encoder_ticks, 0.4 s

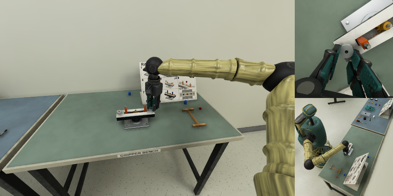R joints 118 49 74 113 108 88 -65, 662 -190 91, 0 0 -100, 81 58 0, 25. Torso joints 466. Head -14 32. Camera 137 -23 487, 82 -21 -53, -24 -97 0
3389,2608,2890,3335,3281,3053,1313,25,466,1887,2410

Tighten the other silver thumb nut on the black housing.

3429,2613,2848,3358,3299,3032,1856,15,466,1887,2410
